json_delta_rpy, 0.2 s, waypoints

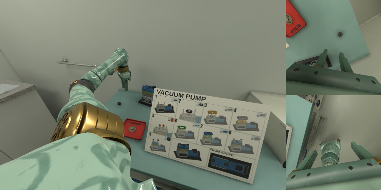R 448 -157 1022, 0 0 -100, 0 -100 0, 110. L 254 714 995, 1 1 -100, -11 99 1, 38. Base. Head 67 33. Camera 117 82 1352, 33 77 -55, 92 -39 0

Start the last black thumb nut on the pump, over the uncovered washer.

{"right": {"position": {"x": 0.2, "y": 0.4, "z": 0.4}, "rotation": {"roll": 0.0, "pitch": -0.1, "yaw": 0.0}}, "left": {"position": {"x": -36.8, "y": 15.6, "z": -70.0}, "rotation": {"roll": -0.7, "pitch": 0.0, "yaw": 45.1}}, "head": {"pan": -0.4, "tilt": 0.0}}
